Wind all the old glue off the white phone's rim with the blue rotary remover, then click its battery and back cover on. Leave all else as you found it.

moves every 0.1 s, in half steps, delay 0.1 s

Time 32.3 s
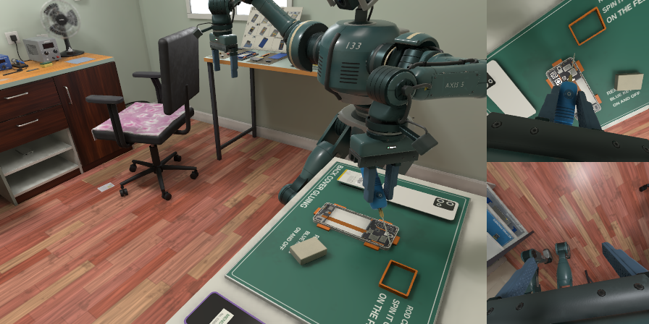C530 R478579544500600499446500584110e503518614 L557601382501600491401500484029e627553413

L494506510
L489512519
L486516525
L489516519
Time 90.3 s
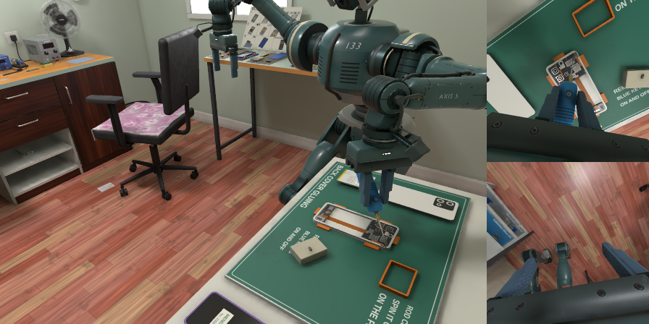C530 R478579544500600499446500584110e503518614 L557607386501600491401500484029e629560412

L491500508
L491500508
L491500508
L492502506
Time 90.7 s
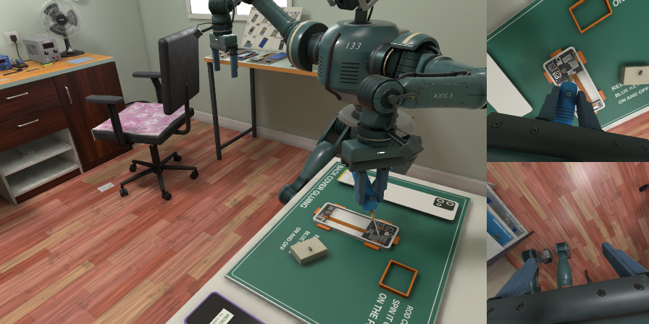C530 R478579544500600499446500584110e503518614 L555607387501600491401500484029e627559412

hold
L499500502
hold
hold
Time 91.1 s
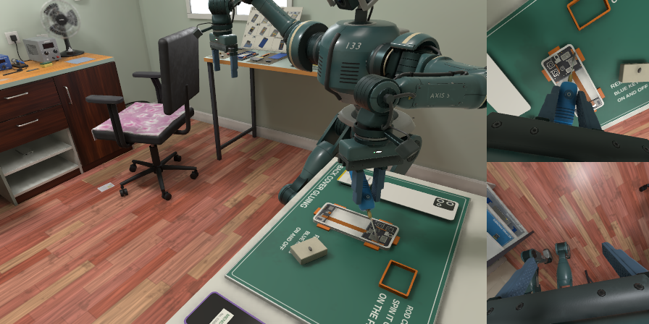C530 R478579544500600499446500584110e503518614 L554607388501600491401500484029e626559412

hold
hold
hold
hold
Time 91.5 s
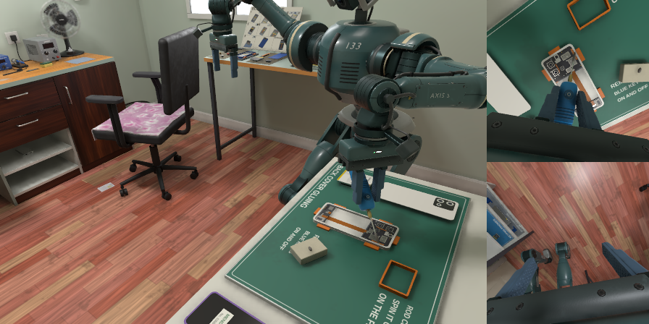C530 R478579544500600499446500584110e503518614 L554607388501600491401500484029e626559412

hold
hold
hold
hold
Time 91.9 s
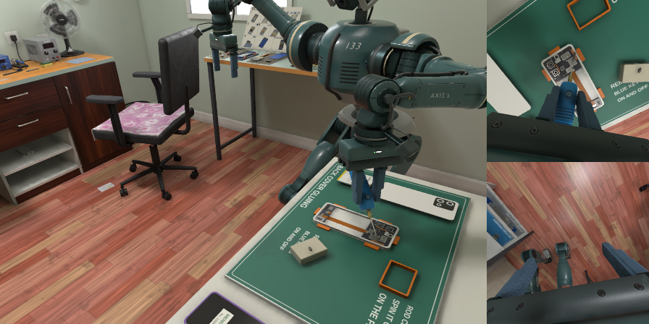C530 R478579544500600499446500584110e503518614 L554607388501600491401500484029e626559412

hold
hold
hold
hold
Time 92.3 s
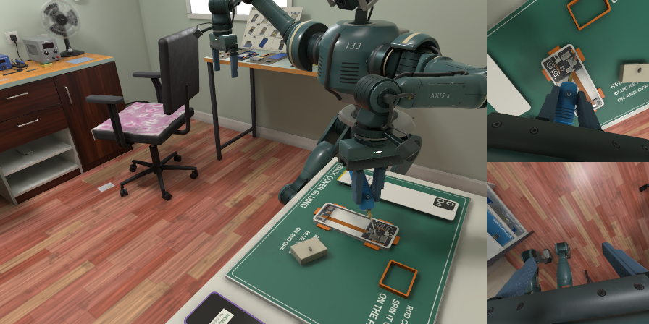C530 R478579544500600499446500584110e503518614 L554607388501600491401500484029e626559412

hold
hold
hold
hold
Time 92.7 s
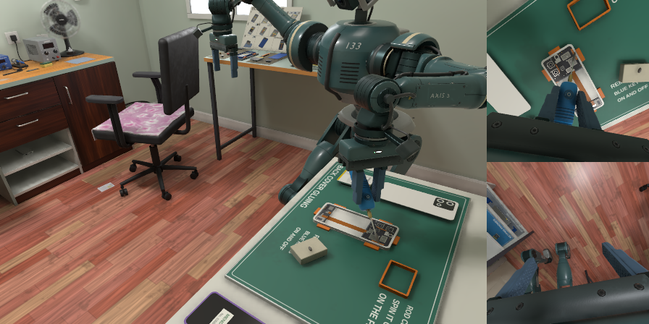C530 R478579544500600499446500584110e503518614 L554607388501600491401500484029e626559412

hold
hold
hold
hold
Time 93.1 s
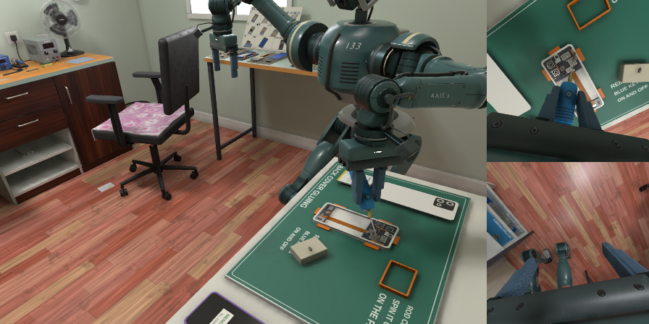C530 R478579544500600499446500584110e503518614 L554607388501600491401500484029e626559412

hold
hold
hold
hold
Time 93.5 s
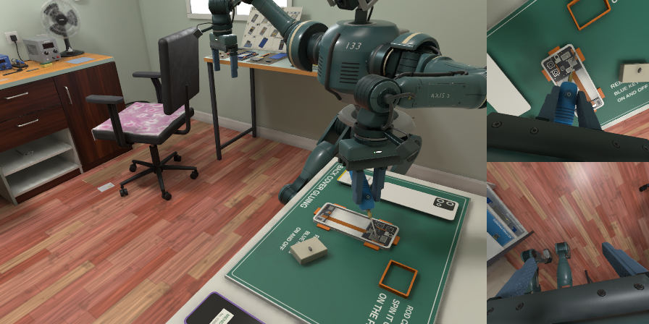C530 R478579544500600499446500584110e503518614 L554607388501600491401500484029e626559412

hold
L500492500
L496482502
L474474499
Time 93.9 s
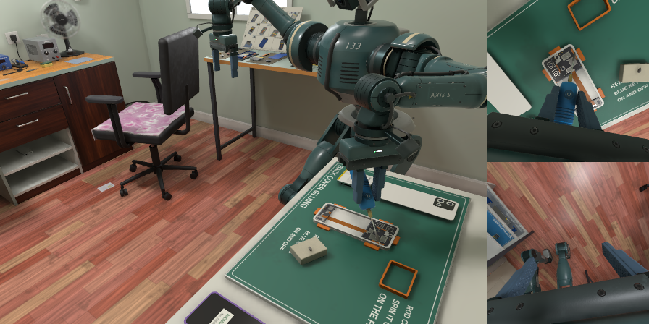C530 R478579543500600499446500584110e503518614 L554606388502600491401500484029e626559412

L450476496
L427486495
L415494495
L407498494
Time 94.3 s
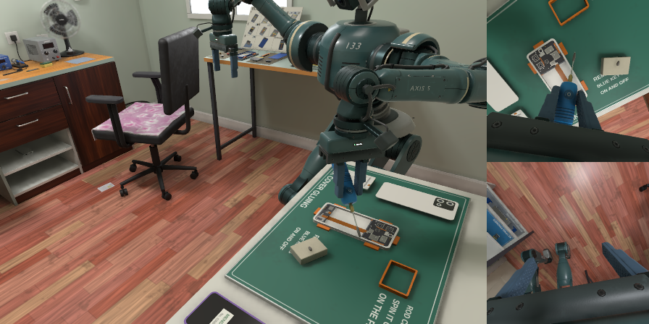C530 R478579544499600499446500584110e503518614 L542602387502600492401500484029e616557411

L409500495e409486516
L417502495
L431502494
L460512497
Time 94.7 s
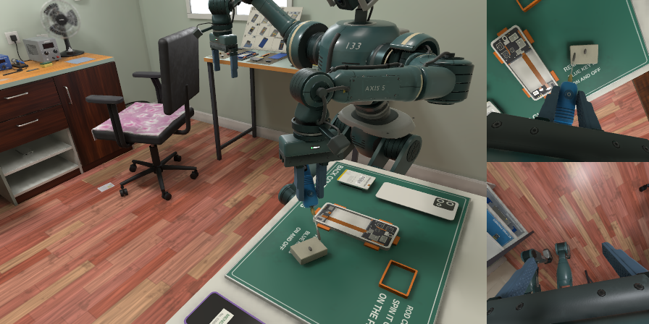C530 R478579544499600499446500584110e503518614 L523602386502600492401500484029e596554415

L487518500
L500512500
hold
L499500502
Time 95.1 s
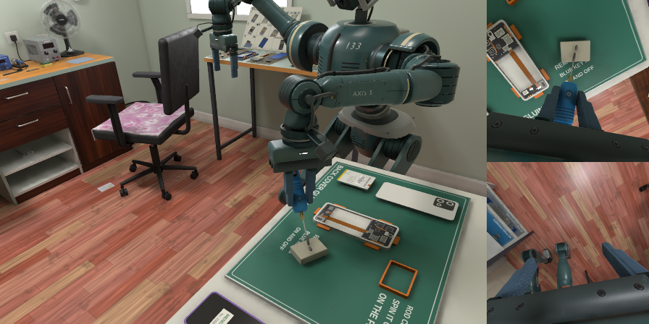C530 R478579543499600499446500584110e503518614 L520604386501600491401500484029e590556416

L500500503
hold
hold
L499500502
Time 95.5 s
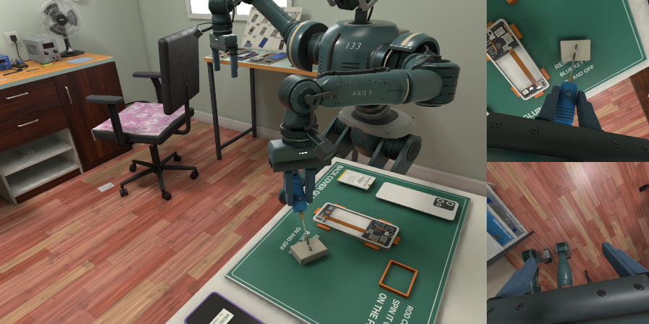C530 R478579544500600499446500584110e503518614 L520604387501600491401500484029e590556416

L500500503
L500500503
hold
L499500502
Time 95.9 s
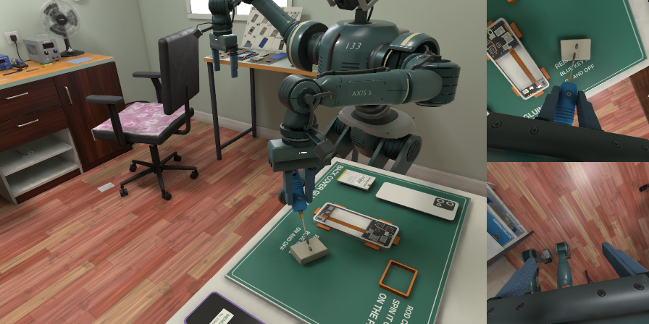C530 R478579544500600499446500584110e503518614 L520604387501600491401500484029e590556416

hold
L500500503
L500500503
hold
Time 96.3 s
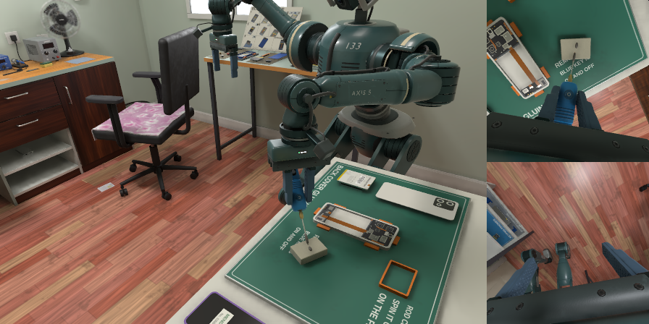C530 R478579544500600499446500584110e503518614 L520604387501600491401500484029e590556416

L500500503
hold
hold
L499500502
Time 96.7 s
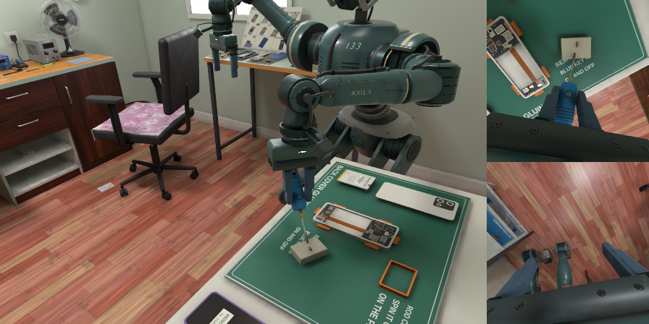C530 R478579544500600499446500584110e503518614 L520604388501600491401500484029e590556416

hold
L500500503
hold
hold
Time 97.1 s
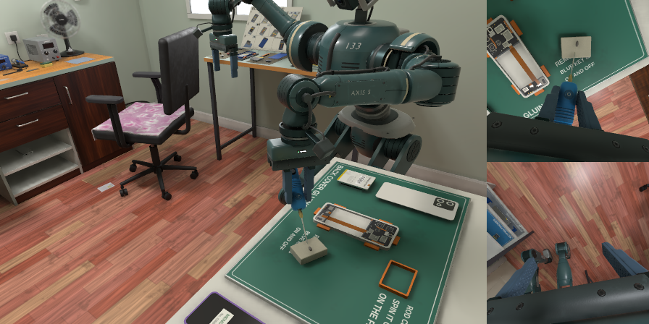C530 R478579544500600499446500584110e503518614 L520604388501600491401500484029e590556416

hold
hold
hold
hold
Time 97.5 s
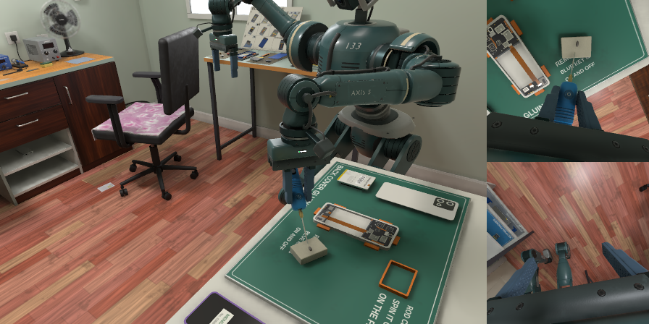C530 R478579544500600499446500584110e503518614 L520604388501600491401500484029e591556416

hold
hold
hold
hold
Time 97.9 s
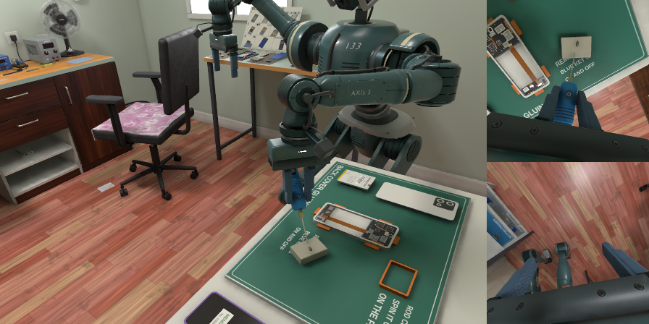C530 R478579544500600499446500584110e503518614 L520604388501600491401500484029e591556416

hold
hold
hold
hold
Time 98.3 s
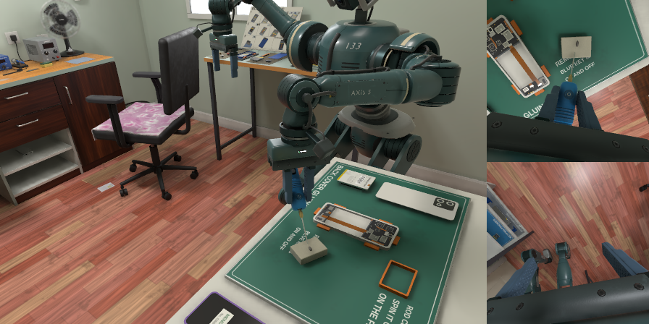C530 R478579544500600499446500584110e503518614 L520604388501600491401500484029e590556416

hold
hold
hold
hold
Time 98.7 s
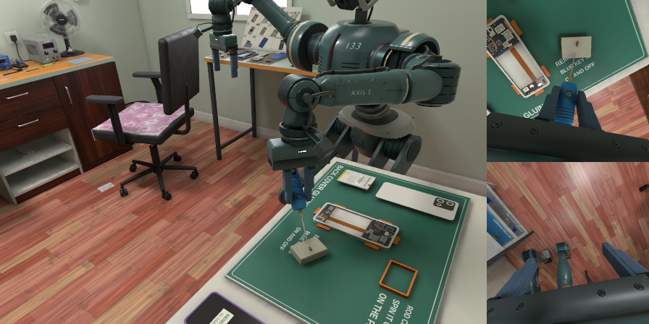C530 R478579544500600499446500584110e503518614 L520604388501600491401500484029e590556416

hold
hold
hold
hold
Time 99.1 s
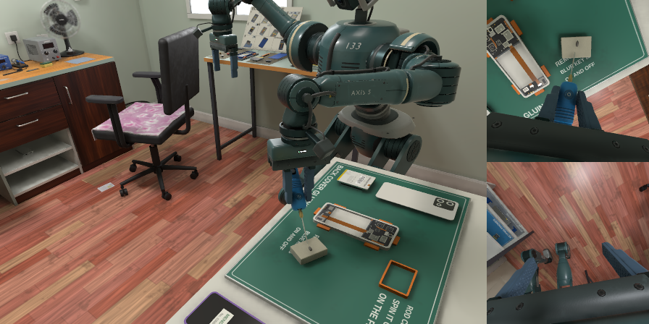C530 R478579544500600499446500584110e503518614 L520604388501600491401500484029e590556416

hold
hold
hold
hold
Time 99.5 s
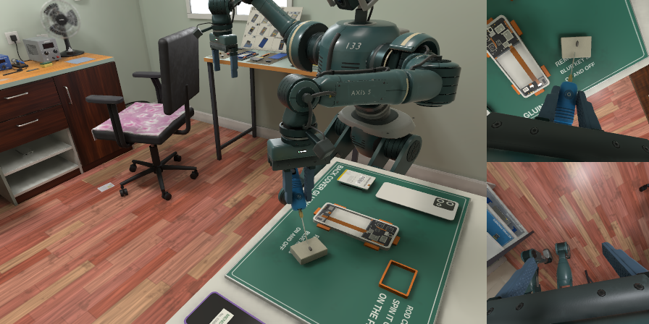C530 R478579544500600499446500584110e503518614 L520604388501600491401500484029e590556416

hold
hold
L501486498
L504474493498498499500
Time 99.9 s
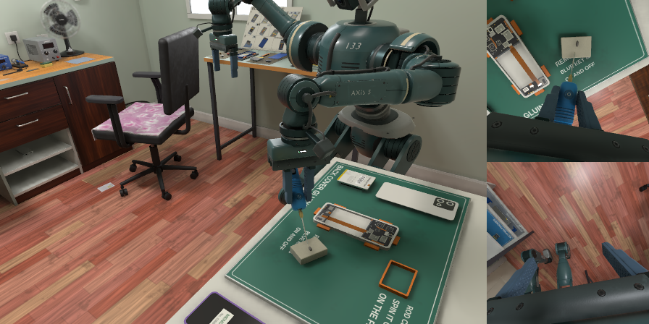C530 R478579544500600499446500584110e503518614 L520604388502600491401500484029e590556416

L515474476487494497500
L531484455476490495500
L541496440470486492500
L544506434468484491500e518494494
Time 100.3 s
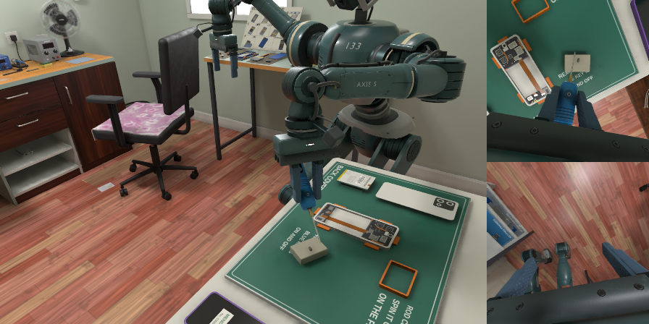C530 R478579544500600499446500584110e503518614 L524600381505598479402501479029e592554416

L545512430468484491500e518498494
L547516427468484491500e515504495
L550520421467484490500e510510495
L552522415468482488500e503516497
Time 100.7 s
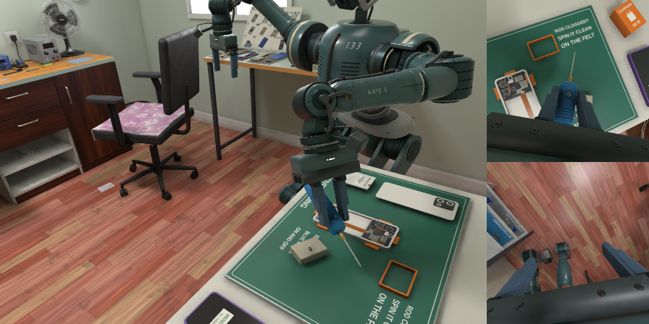C530 R478579544500600499446500584110e503518614 L535603365516589457406501466029e596554415

L554524410469480487500e494520500
L553530411471482488500e482520500
L539542433479488490500
L523552462487492494500
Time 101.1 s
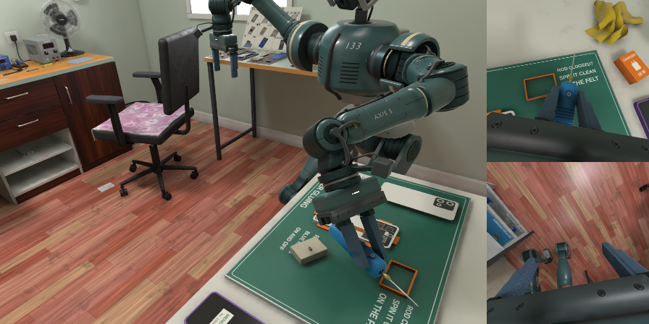C530 R478579543499600499446500584110e503518614 L546609346531576442412500453029e595558414

L509546484
L501530496498500499514
L500514500
hold
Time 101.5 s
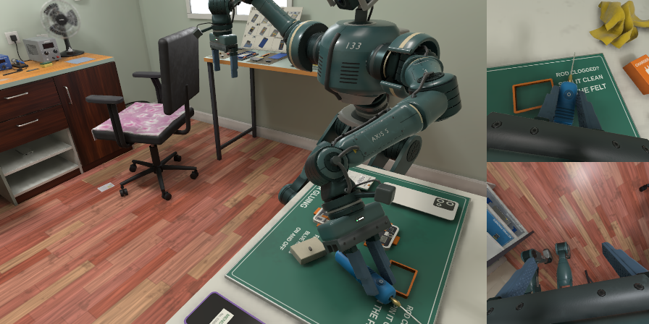C530 R478579544500600499446500584110e503518614 L548618343534573440413500451034e592563415

hold
hold
L499494502
L500486500497500500500
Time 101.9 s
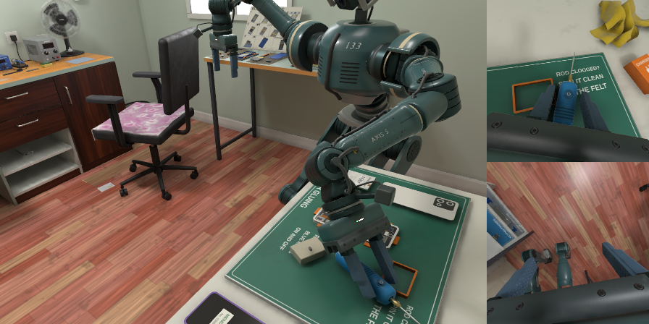C530 R478579544500600499446500584110e503518614 L548618343534573440413500451043e592563415

L500476500
L501470498497500497500
L500472500497500497500
L499482502
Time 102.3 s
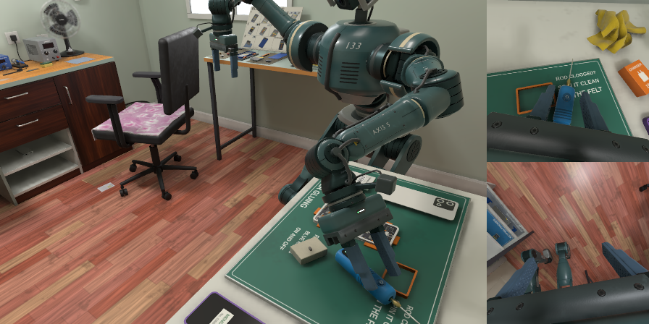C530 R478579544500600499446500584110e503518614 L548612343534571439413500451043e593561415

L500490500
hold
hold
hold
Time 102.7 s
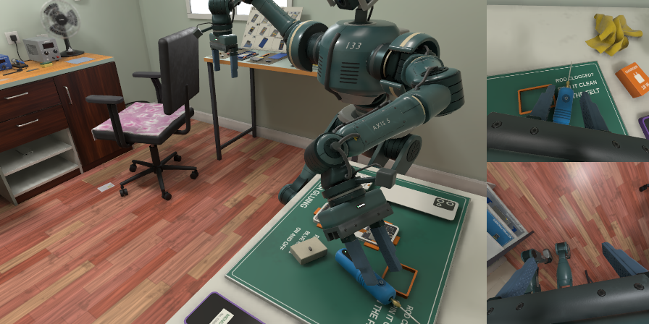C530 R478579544500600499446500584110e503518614 L548610343534571438413500451043e593560415

hold
hold
hold
hold
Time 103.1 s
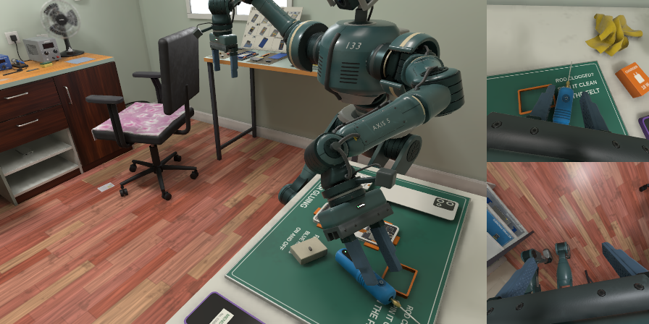C530 R478579544500600499446500584110e503518614 L548611343534571438413500451043e593560415

hold
L503502497500500500460
L504502493500500500460
L502502494500500500460
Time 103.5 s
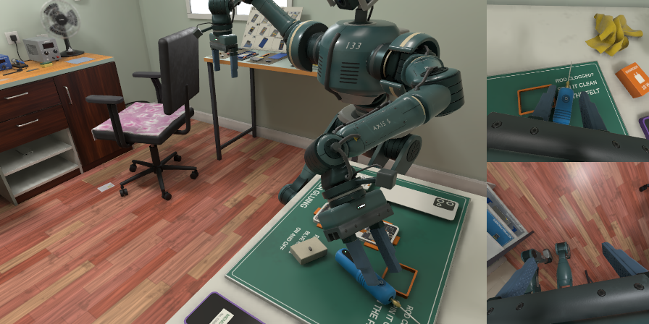C530 R478579544500600499446500584110e503518614 L548611342534571438413500451035e593560415

hold
L500500500
hold
L500506500
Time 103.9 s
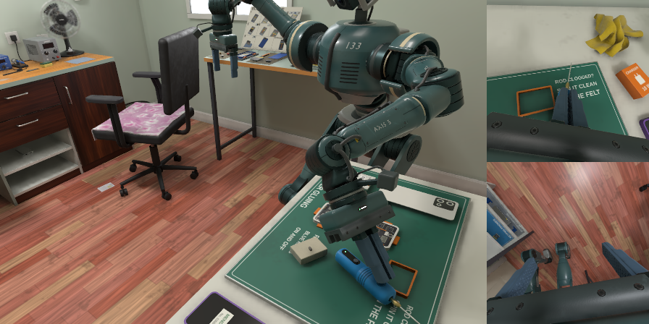C530 R478579544500600499446500584110e503518614 L548611342534571438413500451000e593561415

L500512500
L500512500
L500508500
L500498500
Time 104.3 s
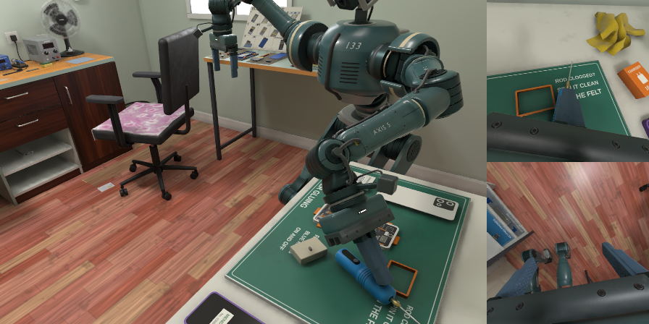C530 R478579544500600499446500584110e503518614 L548613342534571438413500451000e593561415

L500488500
L500478500
L500476500
L500484500
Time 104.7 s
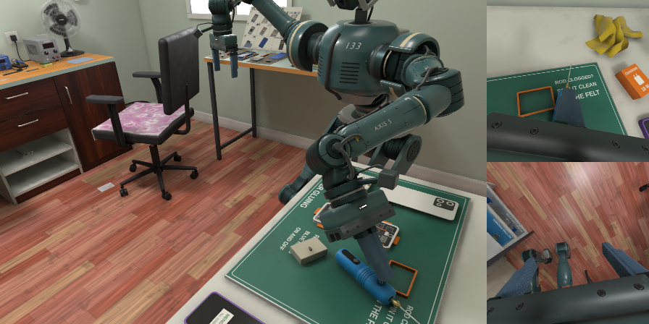C530 R478579544500600499446500584110e503518614 L548610342534571438413500451000e593560415

hold
hold
hold
L503500515502498501540
L505502534506496505540
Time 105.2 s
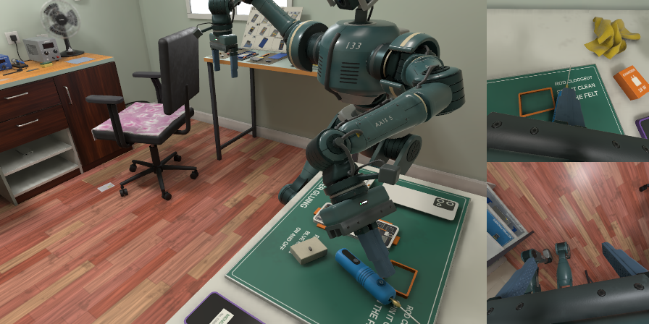C530 R478579544500600499446500584110e503518614 L548608342534571438413500451000e593560415

L511502560512492510540
L516502588518488516540e559482490
L520502615523484520540e569484491
L524502634527482524540e573490492
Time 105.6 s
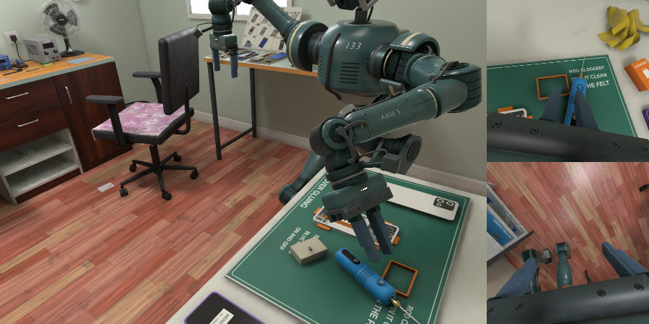C530 R478579543500600499446500584110e503518614 L551609355532578446415498447027e602557413

L524502643529480525540
L523502644530480526500
L523502644532480525500
L523500644530480523500
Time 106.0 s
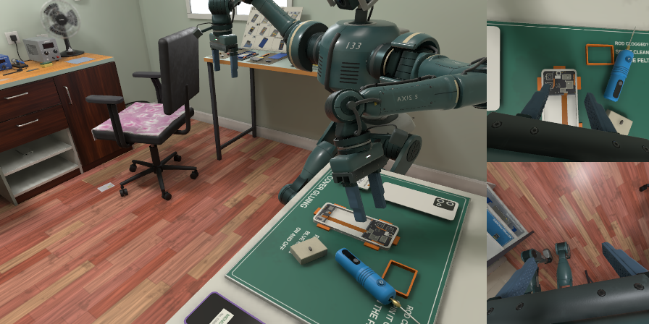C530 R478579544500600499446500584110e503518614 L556609384522592467424495435063e618557411

L520500645530480523500
L519502640530480523500
L519510622527484521500
L515522595522488517500e537510509
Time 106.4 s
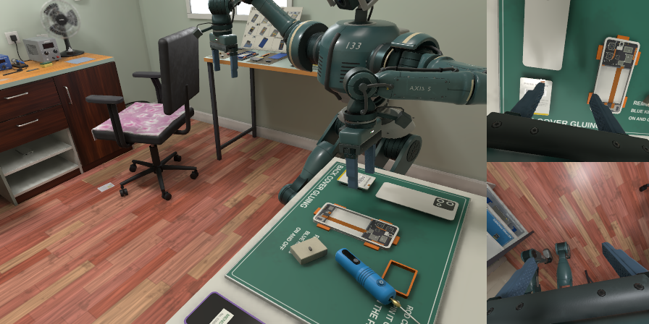C530 R478579544500600499446500584110e503518614 L560609415508599489435497424076e631560412

L507528556513492509500e523506504
L500528521e507502501
L499520504e504506498
L500506500502500501500e502502501
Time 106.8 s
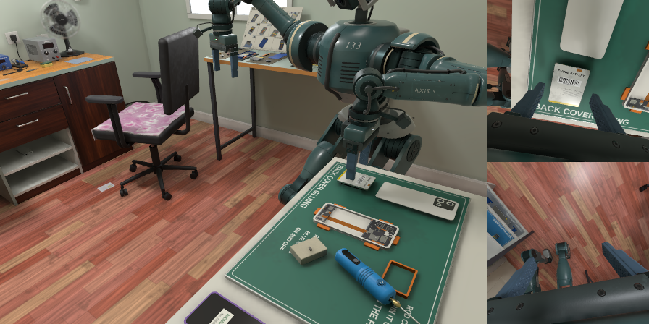C530 R478579544500600499446500584110e503518614 L563615429500600499440500420076e636561413

hold
hold
L500510500
L501518498
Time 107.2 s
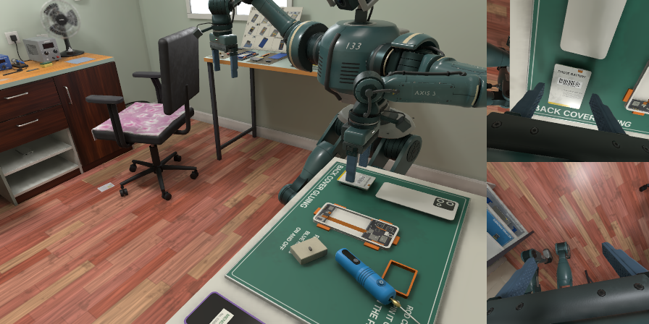C530 R478579544500600499446500584110e503518614 L563615429500600500440500420076e636562414

L501522498
L501520498
hold
hold
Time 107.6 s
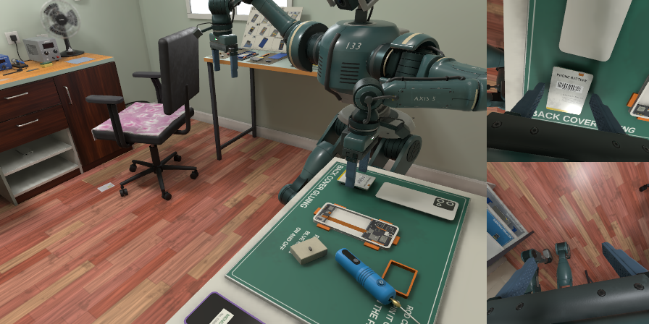C530 R478579544500600499446500584110e503518614 L563620428500600500440500420076e637563414

L500500500
L500500500500500500497
hold
L500500500500500500497
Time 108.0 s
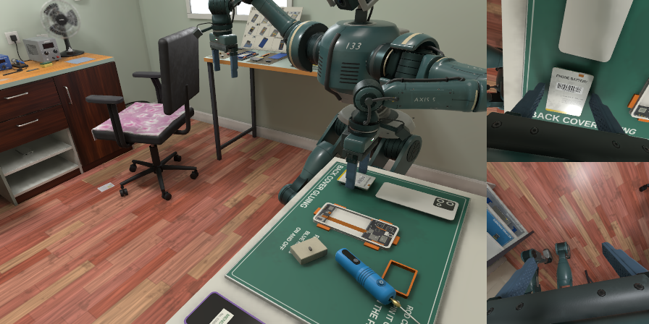C530 R478579544500600499446500584110e503518614 L563620428500600500440500420073e637563414

hold
L500500500500500500497
hold
L500500500500500500497
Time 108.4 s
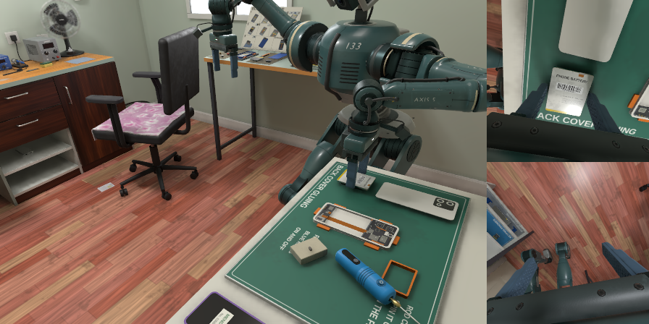C530 R478579544500600499446500584110e503518614 L563620428500600500440500420067e637563414

hold
L500500500500500500497
hold
L500500500500500500497
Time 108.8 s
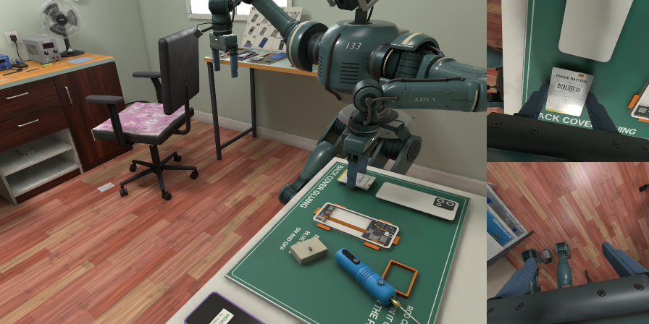C530 R478579544500600499446500584110e503518614 L563620428500600500440500420063e637563414

hold
L498494499
L498482496
L494476479
L488480450
